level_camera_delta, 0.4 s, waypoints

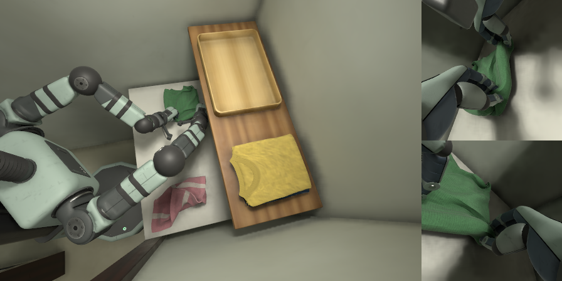R 35 933 454, 2 99 15, 15 -15 98, 4, tips 14 32 103, 18 51 105, 4 47 106, -11 44 102. L -88 933 421, 8 99 13, -56 16 -81, 3, tips 13 -36 105, 17 -52 105, 4 -50 105, -10 -46 102. Base. Camera 965, 9 94 32, 99 -10 0

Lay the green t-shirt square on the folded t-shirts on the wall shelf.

R492471490506506499496t501518493i499490497m500492496r500500500 L488472499505507496497t502478489i499514495m500507497r500503499 B500500500
